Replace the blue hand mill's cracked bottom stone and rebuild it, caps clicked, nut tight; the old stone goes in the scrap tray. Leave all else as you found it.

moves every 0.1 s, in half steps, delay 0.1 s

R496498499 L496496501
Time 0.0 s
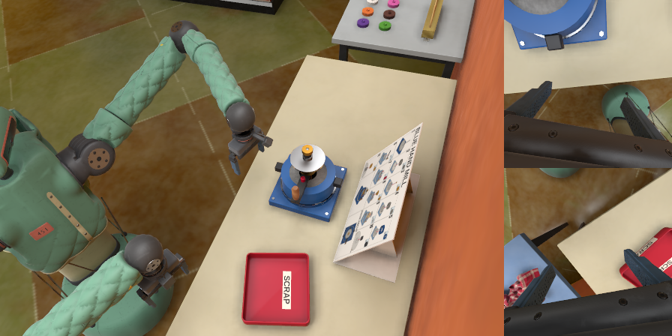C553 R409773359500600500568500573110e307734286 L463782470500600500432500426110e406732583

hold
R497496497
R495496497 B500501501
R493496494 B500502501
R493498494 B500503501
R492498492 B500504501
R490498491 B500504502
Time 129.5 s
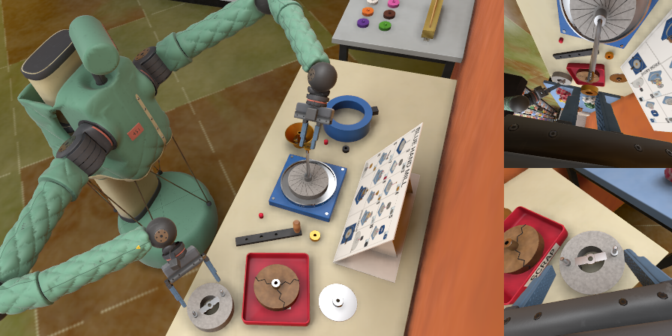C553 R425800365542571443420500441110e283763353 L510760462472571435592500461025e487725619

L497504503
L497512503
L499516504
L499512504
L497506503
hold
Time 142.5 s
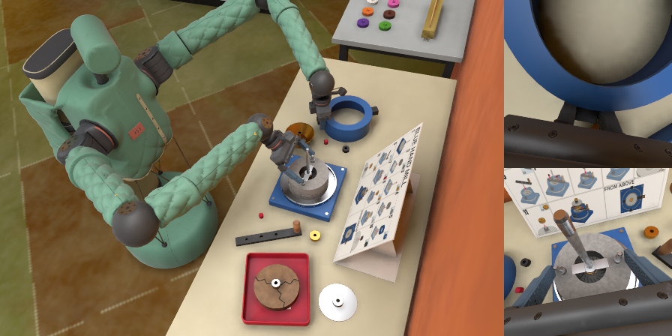C553 R509789465565570471460500408110e393726386 L529816534500600500512500401028e482738650

R447456514503512505500
R452470505503522505500
R455484491504530507500e508484516
R459492482506534510500e509486514
R464496477506538510500
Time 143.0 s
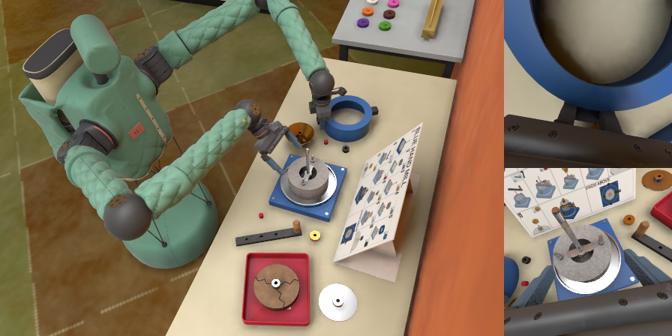C553 R497781466556574463445501417110e390719387 L529816534500600500511500401028e482739650

R469502476508538510460
R473502475508538508460
R478502472508538508460
R478504472508538508460 L498494500
R479504475509536506478
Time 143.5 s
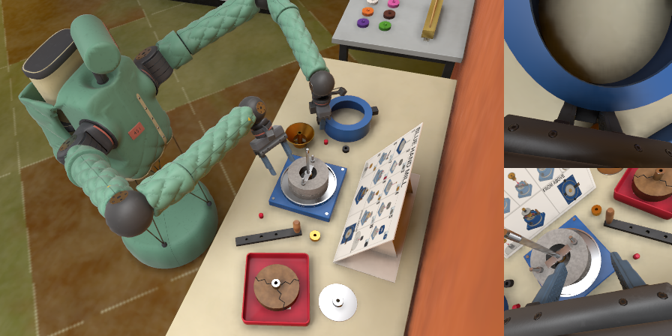C553 R490782460535581453420500440070e391718389 L529816534500600500512500401028e482738649

R482504473509538506500e511510505
R482502473509538504500e508510502
R482502473511538505500e508514500
R481504475511538505500
R483504475512538503500
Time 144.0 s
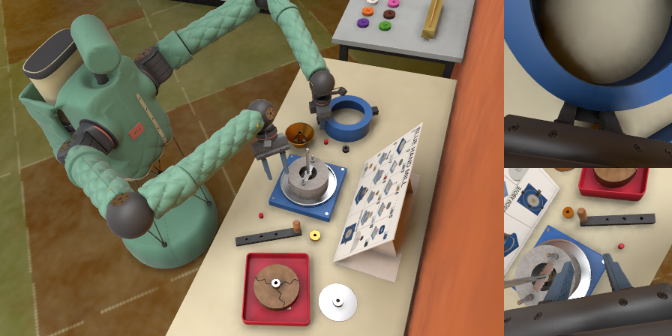C553 R486784453515586452404500471048e392719388 L529816534500600500511500401028e482739650

R485504476512538501500 L498496500
R486504474510536500500
R485504476510536500500 L498490500
R487504476512538501500e500518492 L498478500
R489504477513538499500 L498456500
